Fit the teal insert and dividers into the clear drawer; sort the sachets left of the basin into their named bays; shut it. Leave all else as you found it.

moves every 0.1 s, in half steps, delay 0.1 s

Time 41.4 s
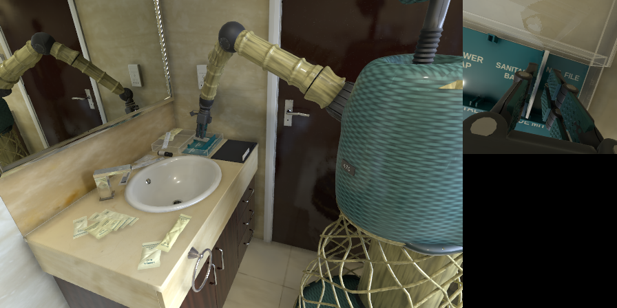C527 R442642609476597507528500596018e498506526

R498518497
R498512497
R499504498
hold
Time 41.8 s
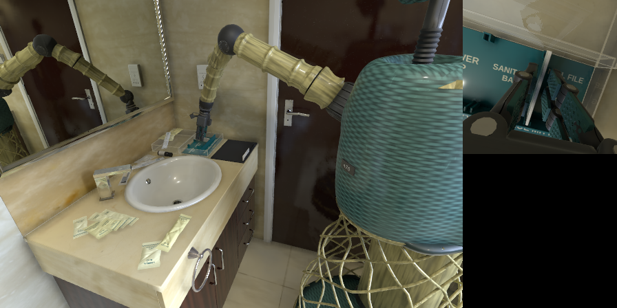C527 R441646609476597507528500596018e497508527

R500498497
hold
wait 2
R500496497
hold
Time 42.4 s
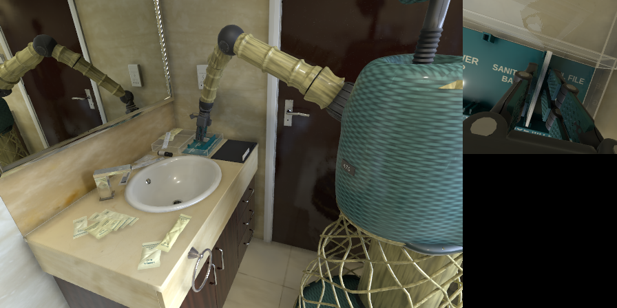C527 R441646609476597507528500596018e497508527

hold
hold
R500498497500500500482
hold
hold
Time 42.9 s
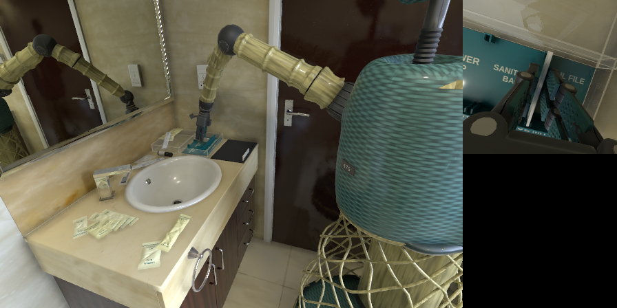C527 R441646609476597507528500596006e497508527

R500498500
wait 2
R502498499
R502496499499500498500
R502492499498500494500
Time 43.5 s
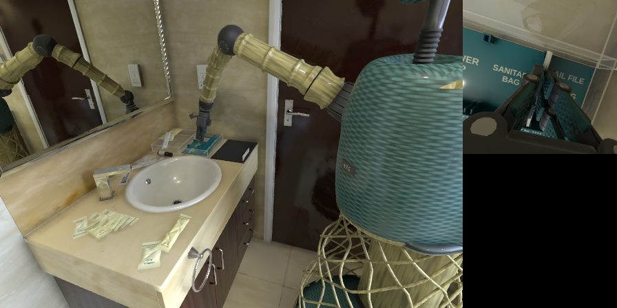C527 R441646609476597507528500596003e497508527

R500490497497498490500
R500490497497498490500
R502492499497500490500
R502494499497500490500
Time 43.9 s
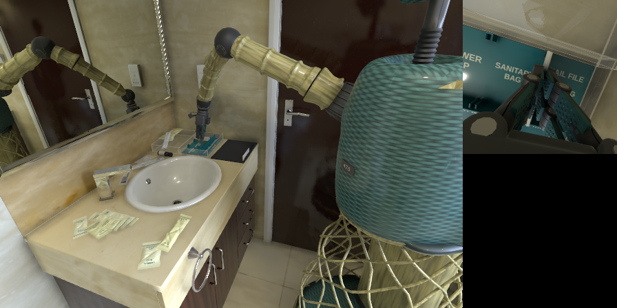C527 R441644609482598505527500596003e494511523

R502496499499500491500
R503496500498500494500
R502498499498500497500
R502500499
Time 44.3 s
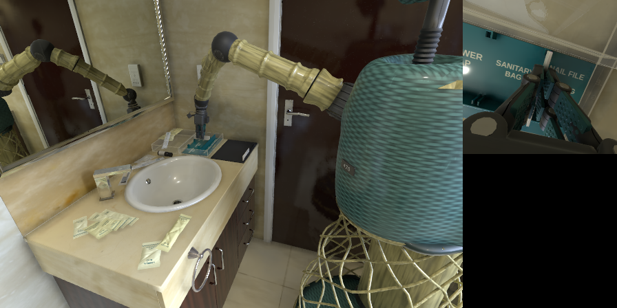C527 R441644609488599503527500596003e491514521

R502502499
R502504499
R502506499
R502508499
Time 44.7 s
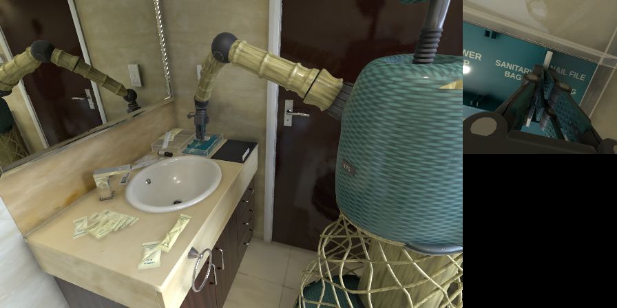C527 R441644609489599503527501596003e491515521

R500508500
R500508500
R502506499
R502506499
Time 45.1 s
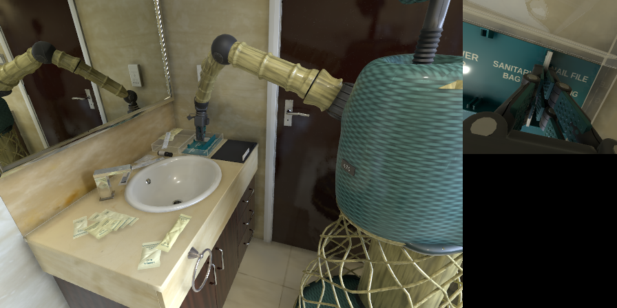C527 R441647609489599503528501596003e490516521

R500504497
R499504498
hold
hold
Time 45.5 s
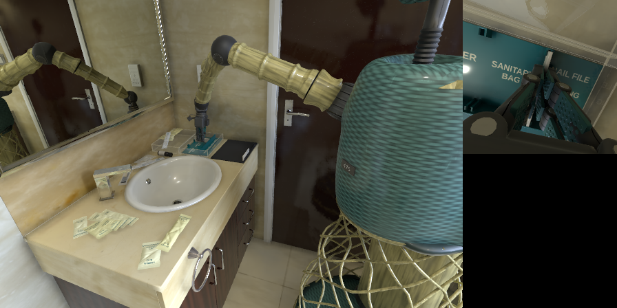C527 R441648609489599503528501596003e490517521

R502502499501500502518
hold
R502500499500500500500
hold
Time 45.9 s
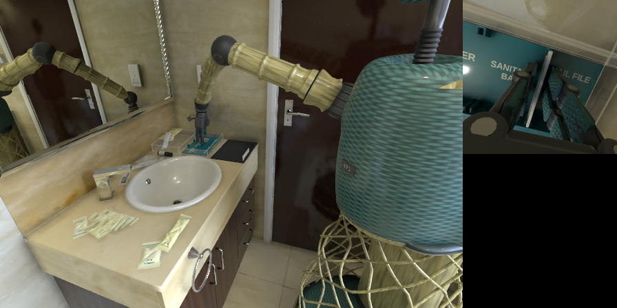C527 R441649609489599503528500596024e490517521

R499494498
R499474498
R503446498e510464490
R513418491503508500500e515440472
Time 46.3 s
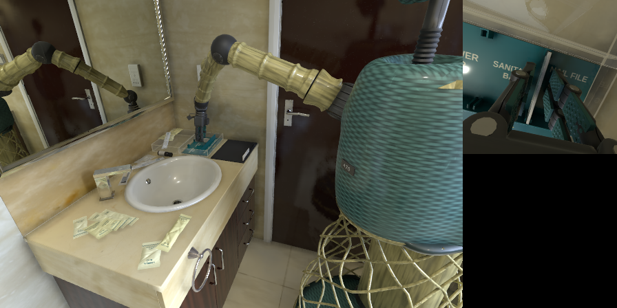C527 R441645609489599503528500596024e490516521

R526408479506518501500
R546430462510534503500
R563466450513546505500
R572488443516552506500
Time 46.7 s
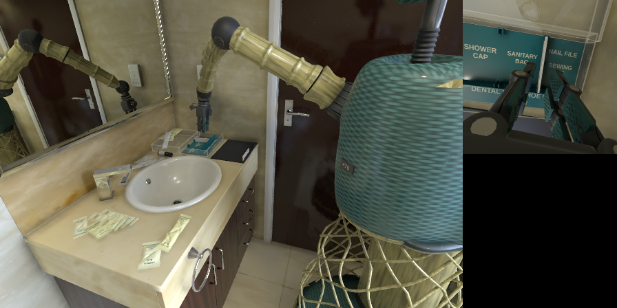C527 R448630604487599510546497589024e493501510

R575494444516554506500
R576500445513556505500e491482425
R577506450509556506500e494486430
R582510449505556507500
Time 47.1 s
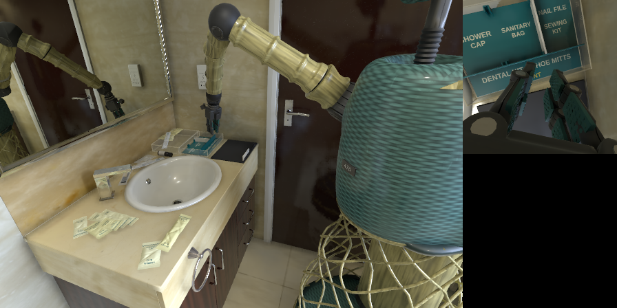C527 R465628591489596526578492562024e492493492

R583504441502556506500
R586498434501556504500
R590502430498556504500
R589508432496556505500e495504442
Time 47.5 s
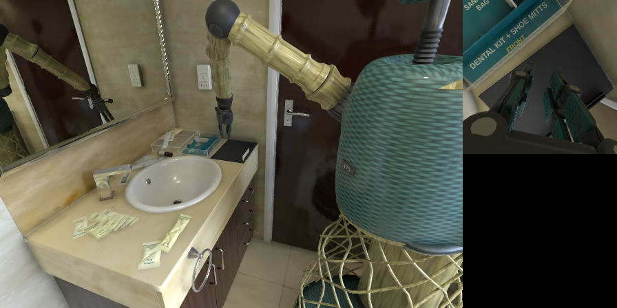C527 R484629579496595531597496524024e492491477

R590512433495556503500e495504445
R587512433494554502500e493510446
R581510435494548502500
R564508449496538501500
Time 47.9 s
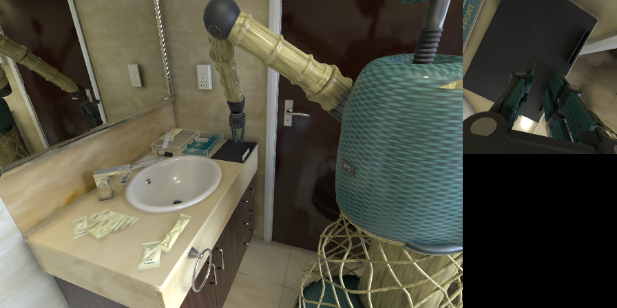C527 R503631564504596528599501483024e492491465

R544506469497528500500
R522504482
R507502493499504498500
hold
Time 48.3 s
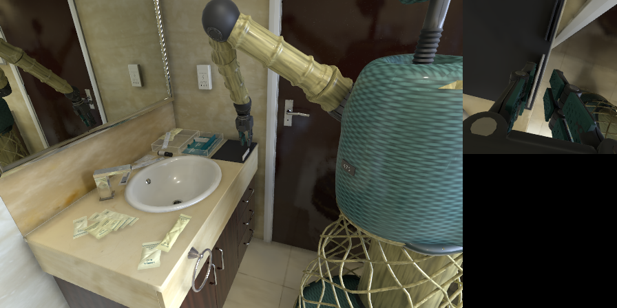C527 R511632558508596525595501467024e491492459

hold
hold
hold
hold
R500500500
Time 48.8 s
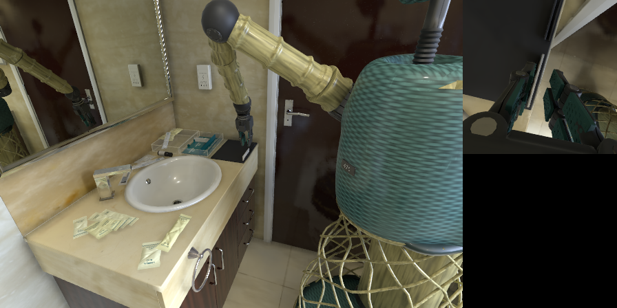C527 R511633558508596525594500467024e491493459

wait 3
R500518500
R499538498
R497550500
R496548498
